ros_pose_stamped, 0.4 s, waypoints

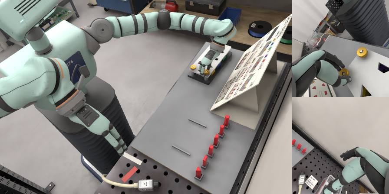R 525 -110 402, 0 0 -100, 100 0 0, 81, tips 13 -10 103, 18 89 104, 3 89 105. L 455 464 83, 0 0 -100, 13 99 0, 25, tips 16 -20 105, 18 -56 105, 3 -58 105. Base. Camera 823 -190 866, -51 38 -78, 75 64 -18
right_pose: {position: {x: 0.5253, y: -0.1096, z: 0.4019}, orientation: {x: 0.707, y: 0.707, z: -0.002, w: 0.001}}
right_gripper: {position: 0.0806}
right_thumb: {thumb_x: 0.0126, thumb_y: -0.0103, thumb_z: 0.1033}
right_index: {index_x: 0.0178, index_y: 0.0890, index_z: 0.1043}
right_middle: {middle_x: 0.0034, middle_y: 0.0895, middle_z: 0.1053}
left_pose: {position: {x: 0.4554, y: 0.4638, z: 0.0828}, orientation: {x: -0.065, y: -0.998, z: -0.002, w: 0.002}}
left_gripper: {position: 0.0249}
left_thumb: {thumb_x: 0.0162, thumb_y: -0.0196, thumb_z: 0.1046}
left_index: {index_x: 0.0180, index_y: -0.0565, index_z: 0.1050}
left_middle: {middle_x: 0.0033, middle_y: -0.0577, middle_z: 0.1050}
base: {forward: 0.0000, left: 0.0000, turn_left: 0.000}

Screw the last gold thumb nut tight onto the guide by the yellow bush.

right_pose: {position: {x: 0.5249, y: -0.1100, z: 0.4021}, orientation: {x: 0.707, y: 0.707, z: -0.001, w: 0.002}}
left_pose: {position: {x: 0.4689, y: 0.4485, z: 0.0831}, orientation: {x: 0.008, y: -1.000, z: -0.001, w: -0.002}}
left_gripper: {position: 0.0247}
left_thumb: {thumb_x: 0.0110, thumb_y: -0.0166, thumb_z: 0.1040}
left_index: {index_x: 0.0180, index_y: -0.0615, index_z: 0.1050}
left_middle: {middle_x: 0.0033, middle_y: -0.0617, middle_z: 0.1050}
base: {forward: 0.0001, left: 0.0002, turn_left: 0.000}
